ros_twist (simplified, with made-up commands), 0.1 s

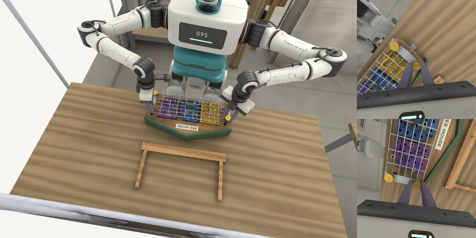R 414 -166 109, 0 0 -100, 98 20 0, 29. L 377 204 108, 0 0 -100, 53 85 0, 25. Base. Camera 882 58 878, -49 -9 -87, -24 97 4

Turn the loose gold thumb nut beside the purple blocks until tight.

right_twist: {linear: {x: -0.002, y: -0.002, z: 0.007}, angular: {x: 0.02, y: -0.08, z: -0.45}}
right_gripper: {position: 0.040}
left_twist: {linear: {x: 0.000, y: 0.000, z: 0.000}, angular: {x: 0.00, y: -0.01, z: -0.39}}
left_gripper: {position: 0.035}
cmd_vel: {linear: {x: 0.000, y: 0.000}, angular: {z: 0.00}}
